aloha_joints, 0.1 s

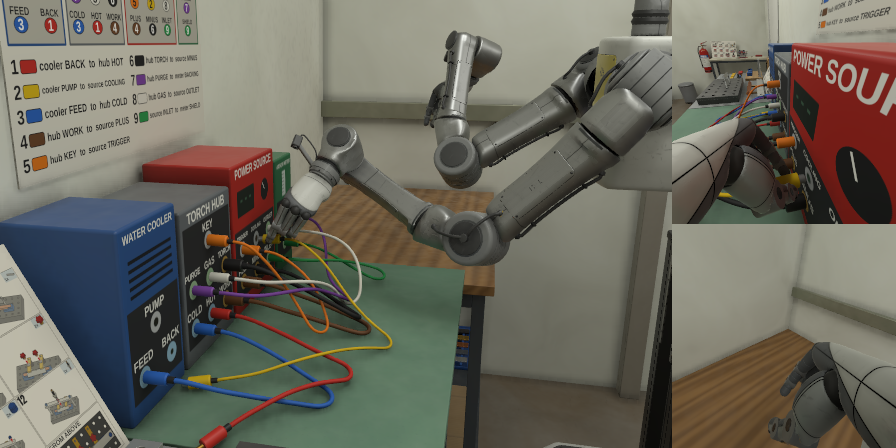R joints 57 -5 49 131 -42 -116 6, 504 -442 293, 37 21 -91, 43 -90 -3, 18, tips 15 27 134, 16 75 136, 7 47 80, -11 43 71. L joints 41 1 -17 78 -33 -104 121, 747 215 133, 55 3 -83, 9 -100 2, 3, tips 16 -38 134, 17 -66 135, 7 -48 67, -11 -46 60. Torso joints 740. Base. Camera 330 1410 507, 22 -94 -27, -97 -23 0
[0.708, 0.023, -0.295, 1.355, -0.574, -1.823, 2.109, 0.03, 0.016, -0.038, 0.134, 0.017, -0.066, 0.135, 0.007, -0.048, 0.067, -0.011, -0.046, 0.060, 0.993, -0.087, 0.857, 2.285, -0.727, -2.023, 0.103, 0.17, 0.015, 0.027, 0.134, 0.016, 0.075, 0.136, 0.007, 0.047, 0.080, -0.011, 0.043, 0.071, 0.740, 0.000, 0.000, 0.000]

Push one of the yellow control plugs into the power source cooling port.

[0.717, 0.022, -0.293, 1.342, -0.572, -1.820, 2.112, 0.00, 0.025, -0.066, 0.121, 0.022, -0.036, 0.122, 0.007, -0.048, 0.068, -0.011, -0.046, 0.060, 0.993, -0.087, 0.856, 2.286, -0.727, -2.023, 0.103, 0.17, 0.015, 0.027, 0.134, 0.016, 0.076, 0.136, 0.007, 0.047, 0.080, -0.011, 0.043, 0.071, 0.740, 0.000, 0.000, 0.000]
